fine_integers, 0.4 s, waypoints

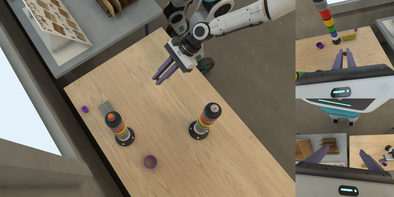R 301 52 482, 0 0 -100, 0 100 0, 128. L 469 468 220, 71 9 -70, 12 -99 0, 15. Base. Camera 632 824 1132, -10 -31 -94, -91 41 -4
30061,5243,48233,-2,-31403,0,12800,46905,46755,21972,-28524,-1771,-11932,1495,0,0,0

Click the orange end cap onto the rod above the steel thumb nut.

30037,5266,48242,0,-31414,-4,12800,42523,56713,32863,-27764,-4016,-11469,660,0,4,2
